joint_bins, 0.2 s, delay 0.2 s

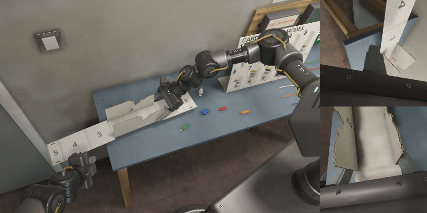R joints 81 28 -107 91 -25 7 -109, 569 -27 76, 11 71 -69, 99 -15 0, 81. L joints 84 67 -113 118 -19 -10 9, 510 286 93, 47 -52 -71, 70 -28 66, 0. Torso joints 804. Camera 111 332 979, 42 -36 -83, -58 -82 6

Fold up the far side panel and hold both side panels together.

130 129 129 130 126 128 130 183 113 130 118 123 172 121 86 4 128
